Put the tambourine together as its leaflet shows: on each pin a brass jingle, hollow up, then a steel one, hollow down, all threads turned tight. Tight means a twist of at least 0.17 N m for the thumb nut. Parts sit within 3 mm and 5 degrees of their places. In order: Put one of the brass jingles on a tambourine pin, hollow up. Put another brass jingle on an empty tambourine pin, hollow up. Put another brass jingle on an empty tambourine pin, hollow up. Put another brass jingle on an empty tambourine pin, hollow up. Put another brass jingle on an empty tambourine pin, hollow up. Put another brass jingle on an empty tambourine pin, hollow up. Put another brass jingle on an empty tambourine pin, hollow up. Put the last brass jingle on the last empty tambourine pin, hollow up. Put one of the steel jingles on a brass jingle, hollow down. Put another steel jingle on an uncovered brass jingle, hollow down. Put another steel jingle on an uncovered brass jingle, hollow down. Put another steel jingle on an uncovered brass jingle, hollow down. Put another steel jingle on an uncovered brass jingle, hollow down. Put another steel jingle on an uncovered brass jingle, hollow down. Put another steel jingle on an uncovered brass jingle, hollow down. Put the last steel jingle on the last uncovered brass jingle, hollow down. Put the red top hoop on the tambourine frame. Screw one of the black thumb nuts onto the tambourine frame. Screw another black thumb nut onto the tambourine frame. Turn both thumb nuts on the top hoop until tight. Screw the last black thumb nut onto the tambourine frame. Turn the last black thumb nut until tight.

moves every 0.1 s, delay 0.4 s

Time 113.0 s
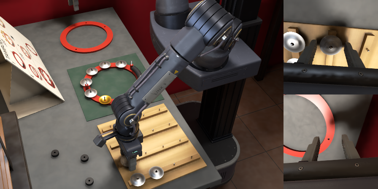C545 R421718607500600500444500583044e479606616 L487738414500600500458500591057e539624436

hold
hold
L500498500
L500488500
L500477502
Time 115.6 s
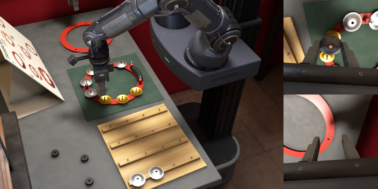C545 R421718607500600500444500583044e479606616 L462724481500600500479500598044e518615459

hold
hold
L501500499
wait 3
L505509501
L508518502
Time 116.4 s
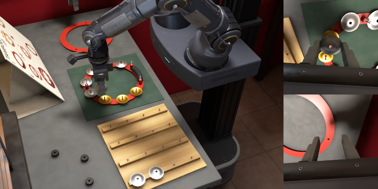C545 R421718607500600500444500583044e479606616 L462724482500600500479500598044e518615460

L508525502
L504525501
L502522500
L501516500500501501513
L501508500
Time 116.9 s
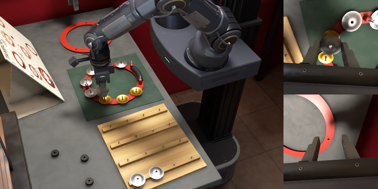C545 R421718607500600500444500583044e479606616 L463728482500600500479500598044e516616460

L501502500500500500500
hold
hold
hold
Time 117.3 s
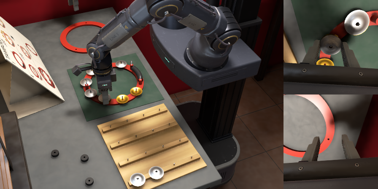C545 R421718607500600500444500583044e479606616 L464737482500600500479500598044e511620460

L501497500
L501487500
L503475498
L508468488500498500500
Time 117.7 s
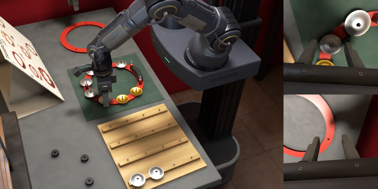C545 R421718607500600500444500583044e479606616 L464738482500600500479500598057e511620460

L515468475500497500500
L522480463500496500500
L527492455500496500500
L529499450500496500500e531497481
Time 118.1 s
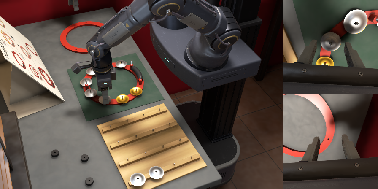C545 R421718607500600500444500583044e479606616 L464733482500600500479500598057e514618460

L529500449500497500500
L529500451500497500500
L530499450500496500500
L530499450500496500500
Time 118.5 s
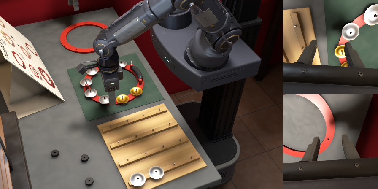C545 R421718607500600500444500583044e479606616 L472724468500600500474500597057e528611455

L529500451500496500500
L529500449500496500500
L529500450500496500500
L529499450499496500500
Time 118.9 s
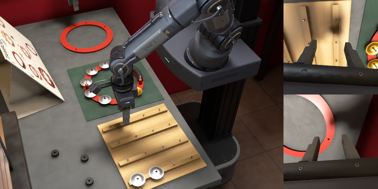C545 R421718607500600500444500583044e479606616 L484724447500600500469500595057e540610449

L528500452499497500500
L526503456499496500500e513510487
L523508462500496500500
L517512473
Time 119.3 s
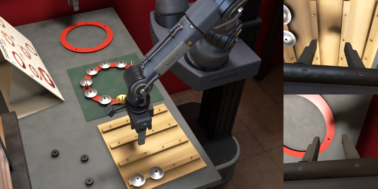C545 R421718607500600500444500583044e479606616 L496725426499600501464499593057e549611445

L510514484500499500500
L505509493
L502504498
hold
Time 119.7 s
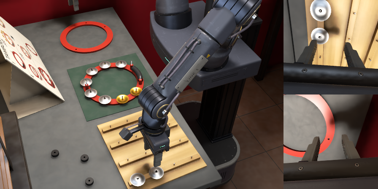C545 R421718607500600500444500583044e479606616 L507726408499600500459500591057e555614440

hold
hold
L501499501
hold
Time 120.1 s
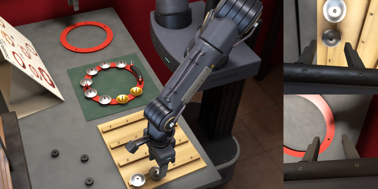C545 R421718607500600500444500583044e479606616 L509730403500600500458499591057e555617438

L501499502
L500499502
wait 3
L501508500
L500517500
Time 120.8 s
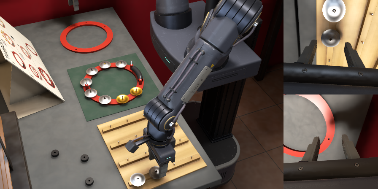C545 R421718607500600500444500583044e479606616 L509730404500600500458500591057e555617438

L500520500
L500516500499500500500
L501509500
hold
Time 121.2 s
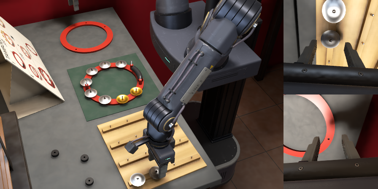C545 R421718607500600500444500583044e479606616 L509732404499600500458500591057e554618437

hold
L501499501500500500483
hold
hold
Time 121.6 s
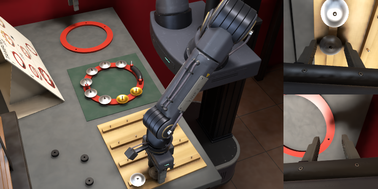C545 R421718607500600500444500583044e479606616 L509738403500600500458500591057e552621435

hold
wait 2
L501497500
L501488501500500500495
L500477502
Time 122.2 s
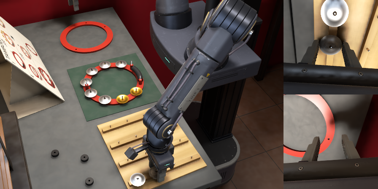C545 R421718607500600500444500583044e479606616 L509738404500600500458500591045e552621435

L497467509
L493465519
L488475533
L484487545
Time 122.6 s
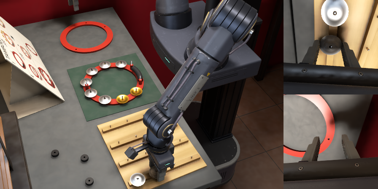C545 R421718606500600500444500583044e479606616 L509737404500600500458500591044e553620435

L482496550
L481499551
L481500551
L481501551e486497507
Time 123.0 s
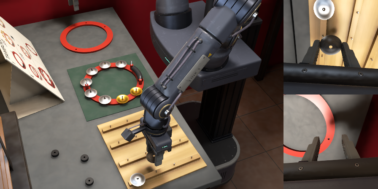C545 R421718607500600500444500583044e479606616 L506724411500600499458500591044e555612443

L481500552
L482500550
L482500551
L482501550
